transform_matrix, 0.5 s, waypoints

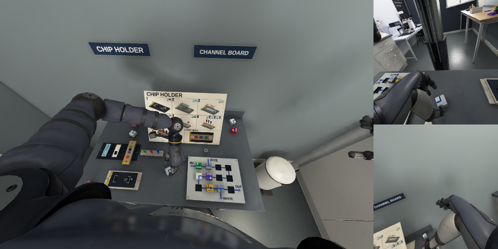R 377 -392 411, 51 72 -47, 86 -47 22, 96, tips 15 -12 123, 21 106 124, 4 106 125, -13 107 122, -28 104 102. L 291 143 63, -24 31 -92, 81 59 -1, 28, tips 15 -17 124, 15 -77 125, 6 -43 74, -10 -40 66, -22 -39 60. Base. Head 12 54. Camera 121 15 698, 57 12 -81, 21 -98 0
right matrix: 0.064 0.856 0.513 0.377 0.517 -0.469 0.717 -0.392 0.854 0.219 -0.472 0.411; gripper: 0.096; thumb: 0.015 -0.012 0.123; index: 0.021 0.106 0.124; middle: 0.004 0.106 0.125; ring: -0.013 0.107 0.122; little: -0.028 0.104 0.102
left matrix: -0.540 0.808 -0.237 0.291 0.747 0.589 0.307 0.143 0.388 -0.011 -0.922 0.063; gripper: 0.028; thumb: 0.015 -0.017 0.124; index: 0.015 -0.077 0.125; middle: 0.006 -0.043 0.074; ring: -0.010 -0.040 0.066; little: -0.022 -0.039 0.060
base: 0.000 0.000 0.000
head: 0.210 0.951

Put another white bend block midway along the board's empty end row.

right matrix: 0.064 0.856 0.513 0.377 0.517 -0.468 0.717 -0.392 0.854 0.219 -0.472 0.411
left matrix: -0.544 0.804 -0.240 0.291 0.738 0.595 0.320 0.144 0.400 -0.003 -0.917 0.038; index: 0.015 -0.076 0.125; ring: -0.010 -0.040 0.065; little: -0.021 -0.039 0.059
head: 0.209 0.949
